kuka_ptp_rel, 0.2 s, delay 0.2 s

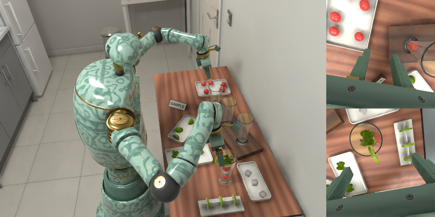R joints 91 67 -60 121 137 -130 -81, 441 -316 238, 18 1 -98, 0 -100 -1, 110. L joints 109 56 -93 103 120 -104 -101, 533 294 193, 20 0 -98, -1 -100 0, 38. Torso joints 286. Base. Camera 228 -1043 1083, 2 77 -64, 99 -9 -8

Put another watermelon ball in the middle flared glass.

L: PTP_REL {A1 -5.32, A2 2.25, A3 0.26, A4 -1.65, A5 -4.80, A6 5.30, A7 -5.77}
